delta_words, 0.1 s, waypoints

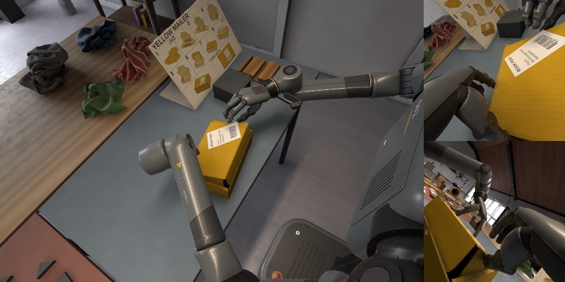R 13 665 521, -62 74 -25, -69 -67 -28, 32, tips 17 23 123, 26 71 124, 6 71 124, -13 40 67. L -132 718 393, 30 95 -8, 19 -15 -97, 65, tips 17 12 121, 28 -97 126, 6 -44 75, -13 -40 67. Base. Camera 794, -8 83 55, 100 10 0

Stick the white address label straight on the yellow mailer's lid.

R left 3 up 3 ccw 1 open 1t500500500i500500501m500500501r500500500 L right 1 down 4 near 1 tipaway 0 close 15t497496501i499507502m500500500r500500500 B500500500
